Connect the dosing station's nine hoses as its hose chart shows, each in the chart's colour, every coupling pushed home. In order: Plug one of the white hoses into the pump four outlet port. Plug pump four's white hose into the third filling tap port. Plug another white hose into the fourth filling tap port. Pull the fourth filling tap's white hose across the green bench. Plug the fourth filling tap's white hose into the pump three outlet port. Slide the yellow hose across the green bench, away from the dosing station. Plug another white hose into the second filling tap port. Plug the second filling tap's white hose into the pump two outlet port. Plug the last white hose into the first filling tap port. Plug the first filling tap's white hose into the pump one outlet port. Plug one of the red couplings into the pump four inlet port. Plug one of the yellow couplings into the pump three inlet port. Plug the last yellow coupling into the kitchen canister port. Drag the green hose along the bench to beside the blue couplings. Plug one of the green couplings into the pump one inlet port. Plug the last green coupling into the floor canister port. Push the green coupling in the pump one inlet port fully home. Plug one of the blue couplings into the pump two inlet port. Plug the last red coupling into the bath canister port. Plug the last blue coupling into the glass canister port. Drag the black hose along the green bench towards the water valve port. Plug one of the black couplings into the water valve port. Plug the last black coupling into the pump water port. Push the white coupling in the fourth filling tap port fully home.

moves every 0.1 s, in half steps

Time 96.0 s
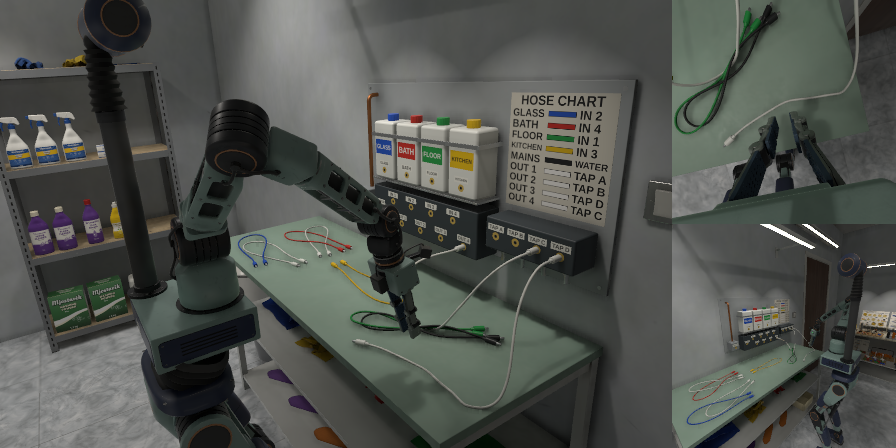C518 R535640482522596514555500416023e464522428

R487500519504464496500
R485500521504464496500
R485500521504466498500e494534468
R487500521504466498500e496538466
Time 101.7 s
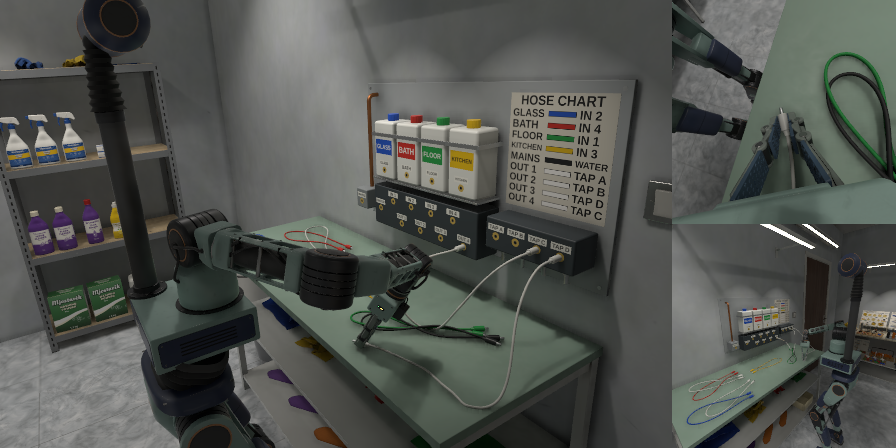C518 R510668515456586525550500586016e494582427

hold
hold
hold
hold
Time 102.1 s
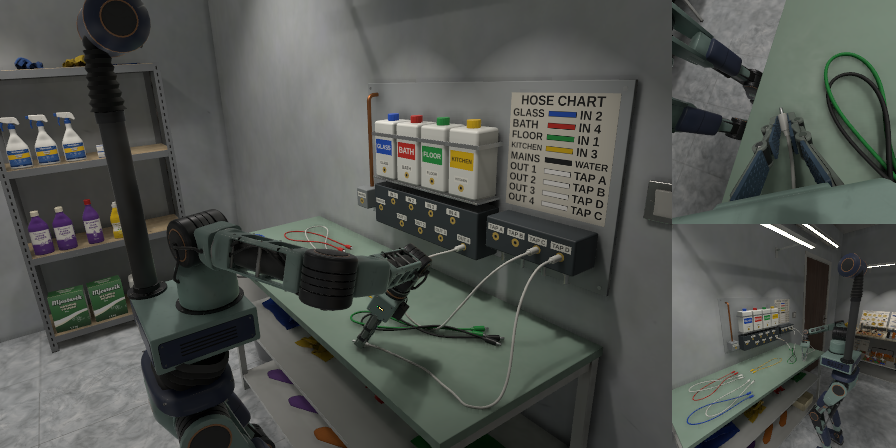C518 R510668514457587525550500586015e494582427

hold
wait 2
R502492504500504500500
R504470506500508500500e496488494
R504454510500516500500
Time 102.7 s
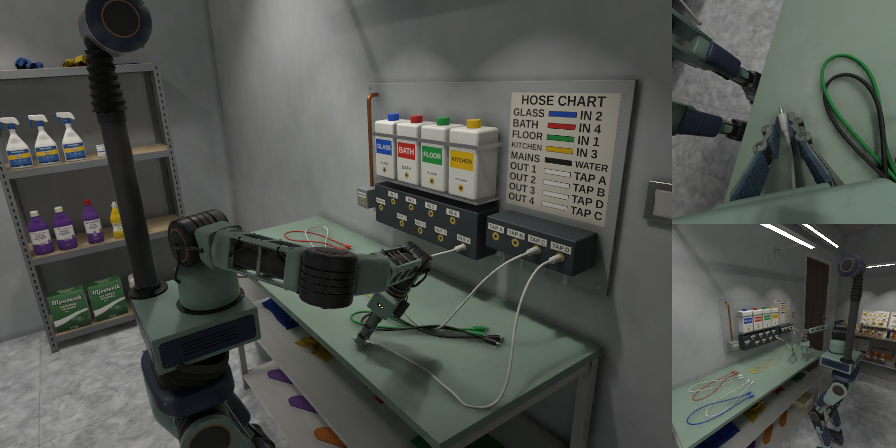C518 R510666515458587527553500585015e494580426

R509452512500524500500
R513454517500530500500
R517454523500534500500e487474489
R519454527500536502500e487474489
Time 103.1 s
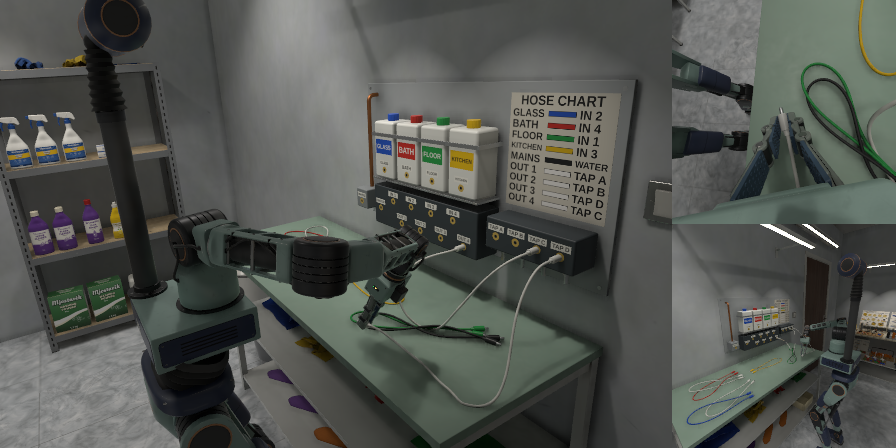C518 R513655519465587535570500571015e491574423

R519456529500536502500e492474494
R524458531500536500500
R524460533502536500500
R526462535502536500500
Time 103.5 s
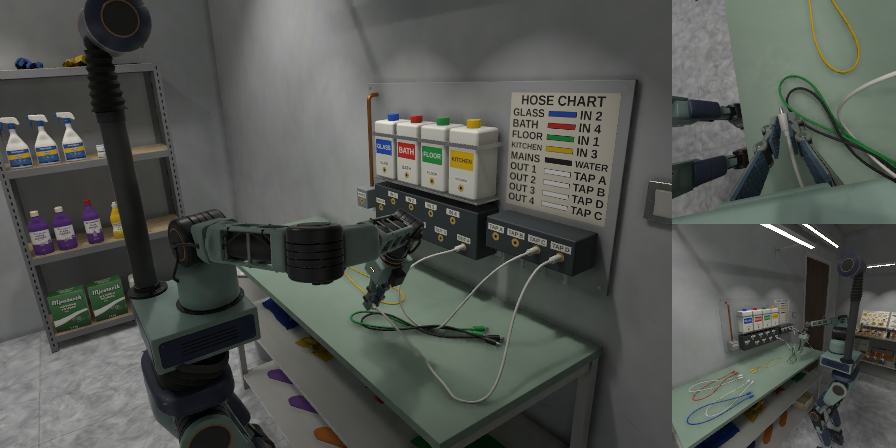C518 R518646526475587543587500549015e489567423

R526464535500536500500
R526466537500536500500e501464510
R528468539500536500500e503464514
R528470539500536500500e503458520
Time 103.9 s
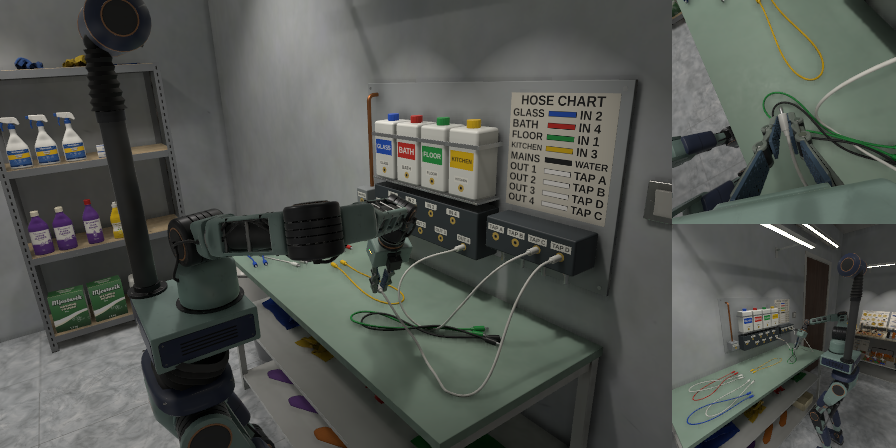C518 R524638534488587548597500524015e490558426

R530470539500538500500e501452522
R530470539500536500500
R530472539500536500500
R532474538500536498500
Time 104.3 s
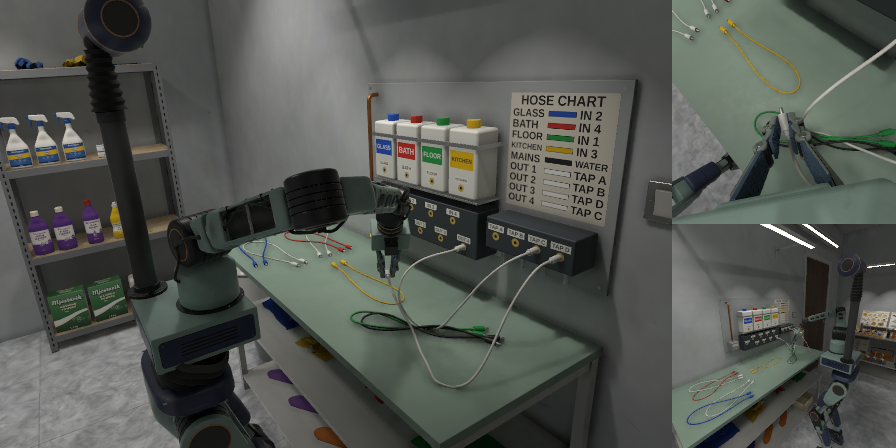C518 R530633541500587549600501499015e491547433

R530474539500536498500
R530476541500538500500
R532478540500536500500e501446558
R534478540500536500500e501450562
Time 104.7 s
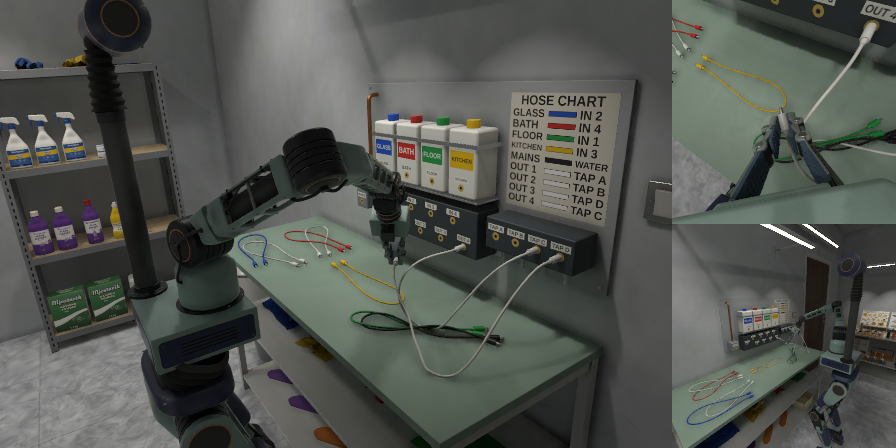C518 R538627551515587546595500469015e491534445

R532480540500536500500e497448568
R532482542500538500500e496448574
R534484540500538500500
R536484540500536500500
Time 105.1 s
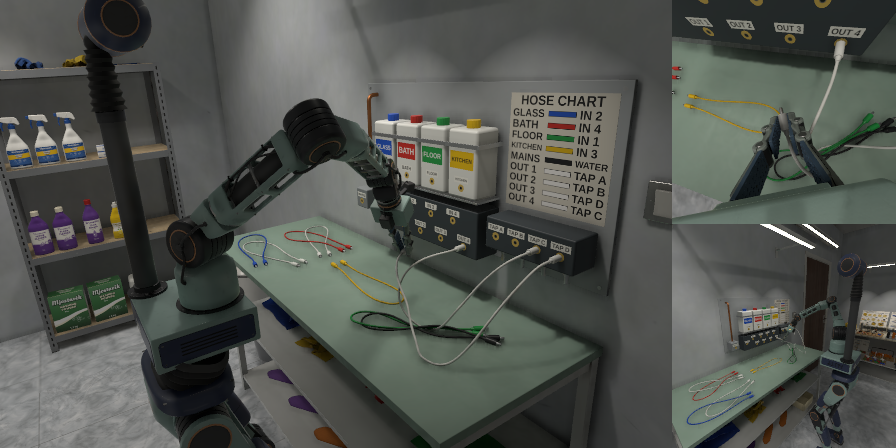C518 R545622560527587540583501443015e491524461

R534486540500536500500
R536490542498536498500
R536494540498536498500e502490576
R534496536500534500500
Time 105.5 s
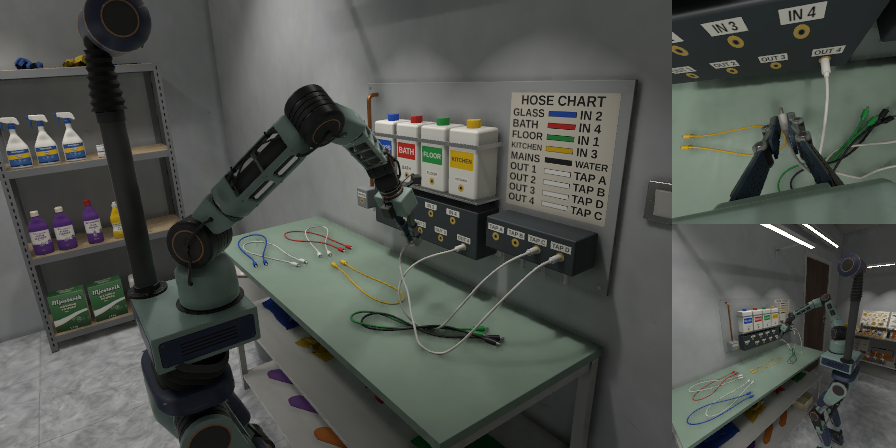C518 R552620568536588532567500426015e491520478

R534502534500530500500
R534510534500520500500
R536520536500510498500
R533524526
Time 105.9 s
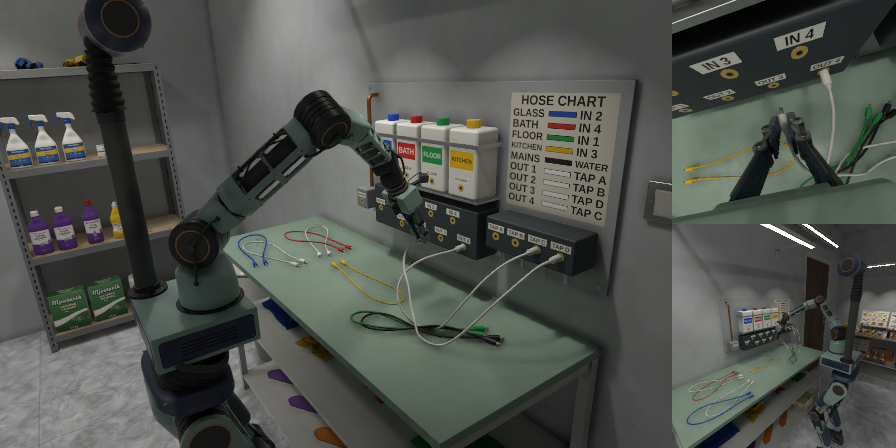C518 R561622577541588525551500414015e495524489

R525524519
R512514509
R504506502
hold
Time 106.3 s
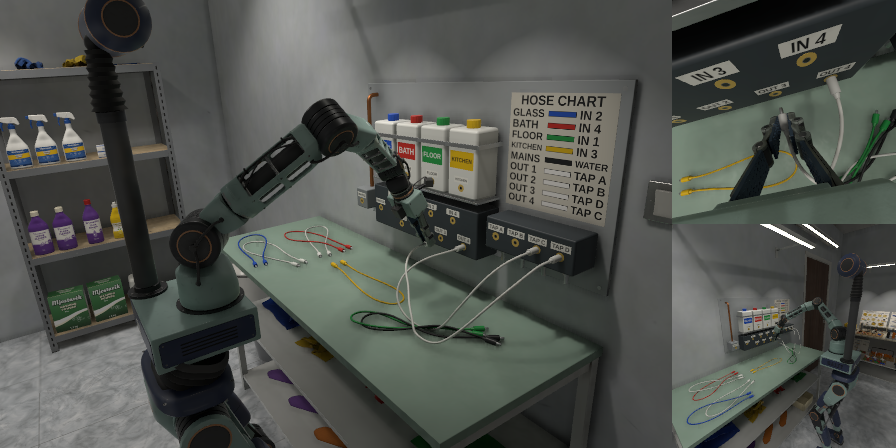C518 R565626579542587525551500414015e497527492

hold
hold
hold
hold
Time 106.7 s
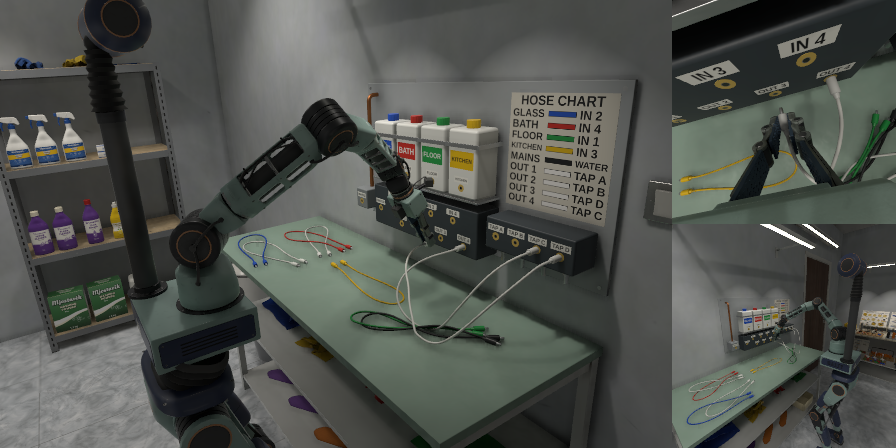C518 R565626579542587525551500414015e497527492

hold
hold
hold
hold
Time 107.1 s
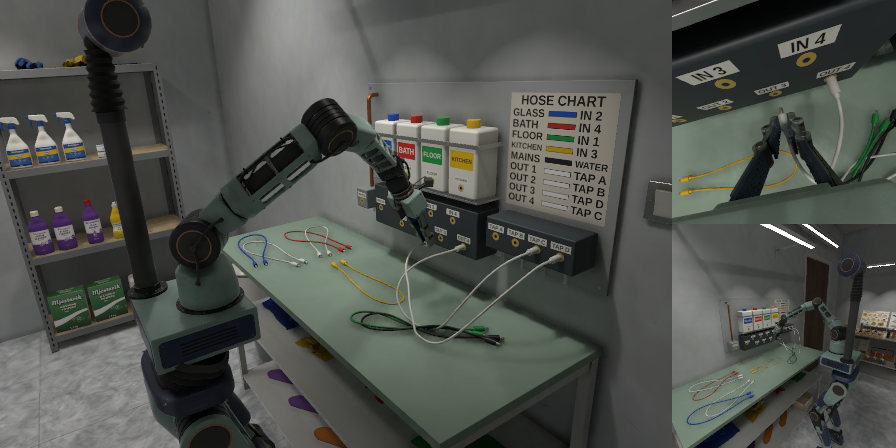C518 R565626579542587525552500414015e497527492

R513496511
R525492521
R523496519502500500500e514522507
R519498511502500498500
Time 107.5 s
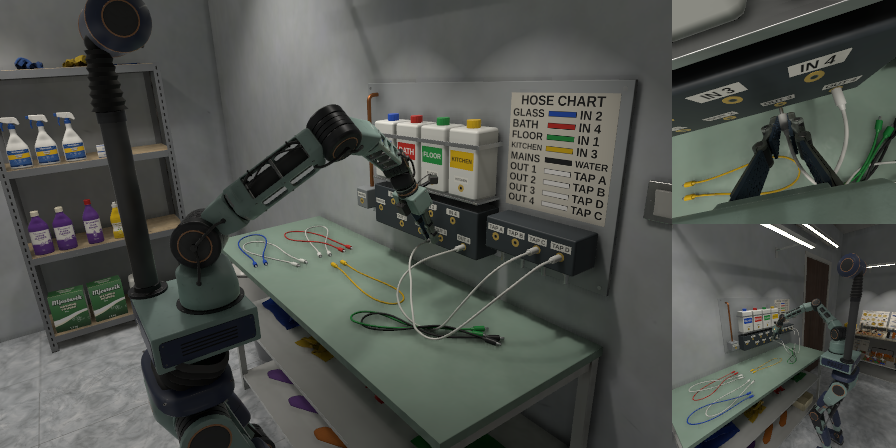C518 R569625583542587525552500414015e499531494

R516500507
R514500509
R517500511
R521498513
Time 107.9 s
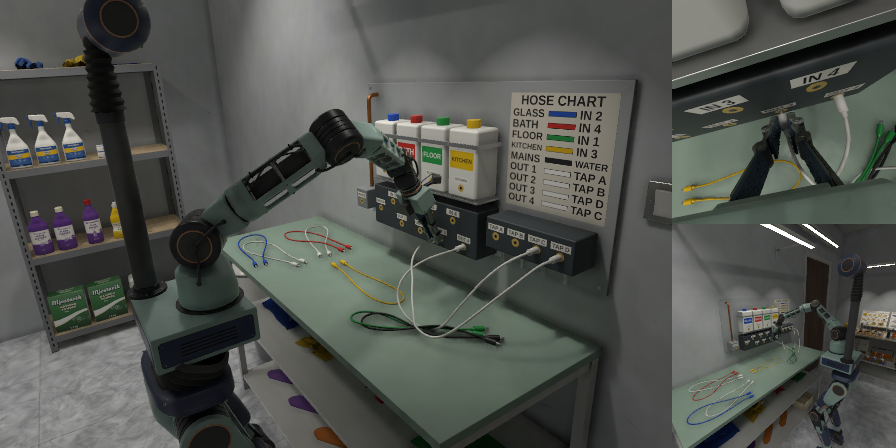C518 R571625584541588525552500414015e501533495

R521498513
R521498513
R521500513504500494500
R517500511507500490500
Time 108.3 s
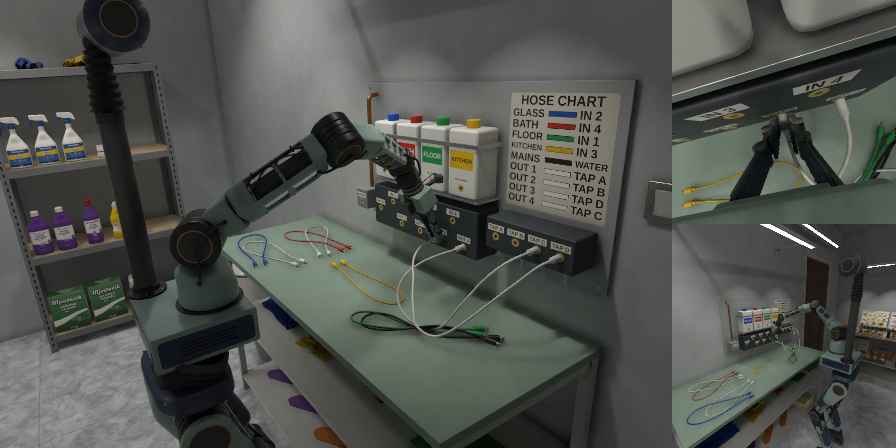C518 R572625585542587525551499414015e501535497

R516500509507500488500
hold
hold
R516496509502498500500
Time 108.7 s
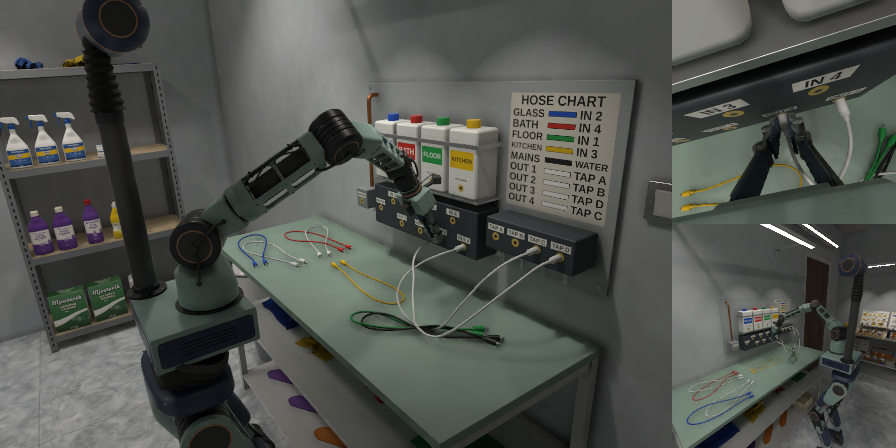C518 R572625585544586526552499414015e501533496

R506496504500498502500
R496496496500500500500
R494496496
R494496496
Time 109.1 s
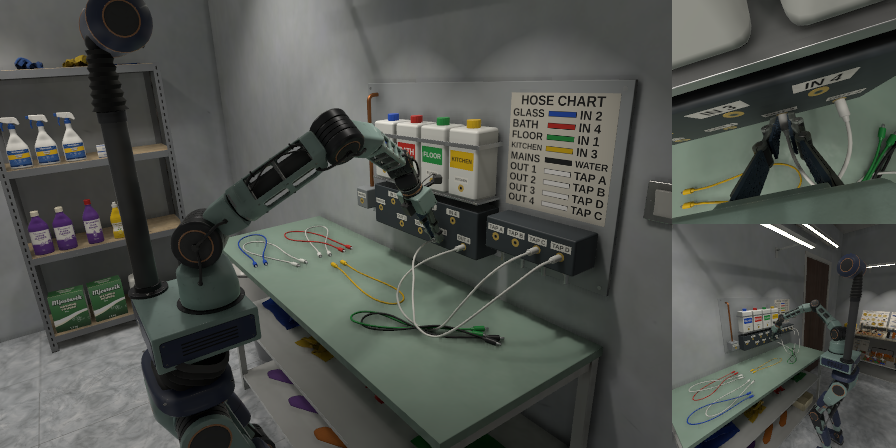C518 R572625585543587526552500414015e500533496

hold
hold
R494496496498500502510
R494496496498500502508
R496498498500500500500
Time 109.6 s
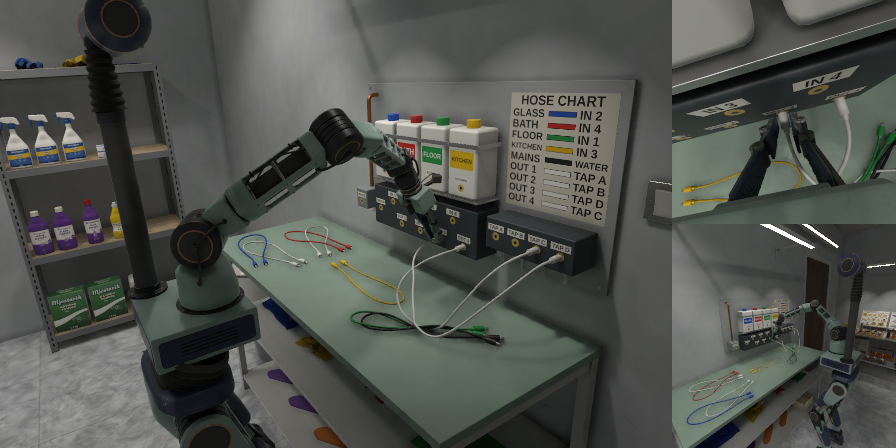C518 R572624584542587525552500415023e500533496

R500502498
R490490499
R472468501e487478489
R461460512502494500500
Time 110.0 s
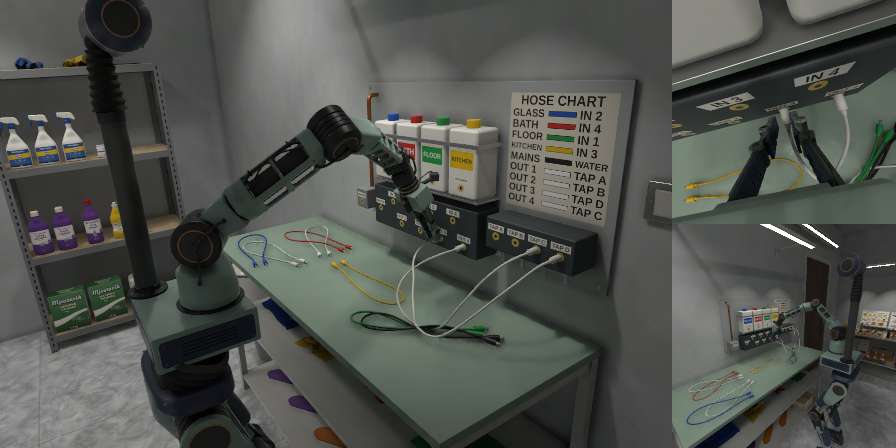C518 R569621584542587525552500415023e499530494

R459472526502486502500
R458488542500478502500
R455498554500470500500
R455506560500464500500
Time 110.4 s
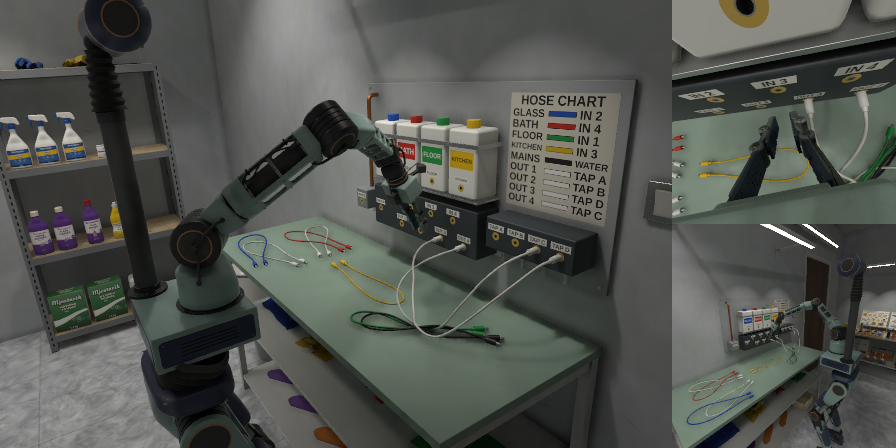C518 R559618593538587532565501424023e498529494

R455510562500464500500e519530511
R455516562500464500500e521534513
R453518560500464500500e519536515
R453520558502464500500
